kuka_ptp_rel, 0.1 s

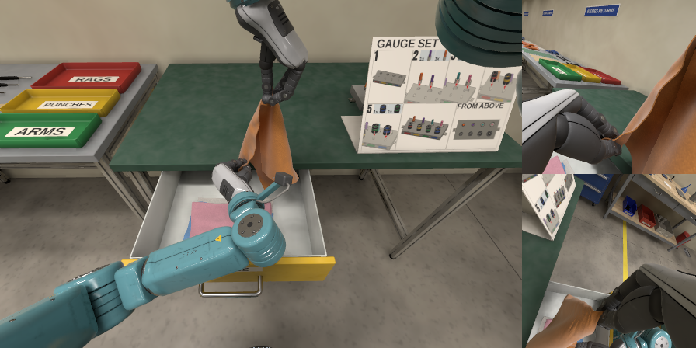R joints 132 -12 -120 45 131 -111 165, 528 -15 1108, 15 22 -96, -45 -85 -26, 0, tips 14 45 124, 22 52 126, 4 45 122. L joints 42 9 -68 111 -41 -105 138, 528 41 928, 85 -27 -46, -37 -92 -14, 0, tips 13 -42 124, 22 -49 125, 3 -48 124. Torso joints 259. Base. Head 0 49. Camera 166 0 1311, 66 0 -75, 0 -100 0

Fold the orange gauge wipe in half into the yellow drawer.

R: PTP_REL {A1 -0.27, A2 1.28, A3 2.53, A4 2.71, A5 -3.26, A6 -0.11, A7 -0.95}
L: PTP_REL {A1 -0.63, A2 1.78, A3 1.41, A4 2.64, A5 1.22, A6 1.38, A7 -4.01}
